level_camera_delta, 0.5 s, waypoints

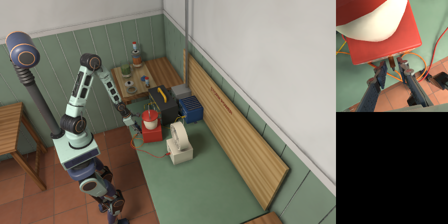R -281 1278 1162, 33 94 3, 10 0 -100, 30. Base. Camera 2149, -4 69 73, 100 5 0

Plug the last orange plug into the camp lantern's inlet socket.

R468379539498497514500 B500500500
